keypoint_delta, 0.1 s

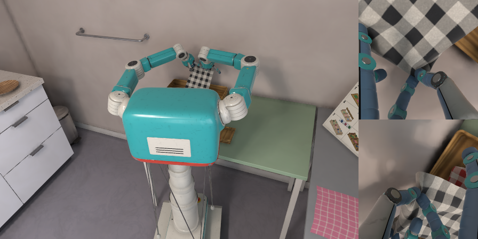R 122 862 1597, 16 75 64, -59 60 -54, 0, tips 0 -5 122, 75 0 122, 0 5 121, -76 0 122. L 17 860 1641, 37 75 55, -44 66 -60, 0, tips 0 2 123, 83 0 119, 0 -6 124, -75 0 122. Base. Camera 1095, -6 62 78, 100 9 0

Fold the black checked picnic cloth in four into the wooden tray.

R501503502502497503502497504t500519487i500500500m500476481r500500500 L501503504502497503502497502t500479484i502500498m500531475r500500500 B500500500
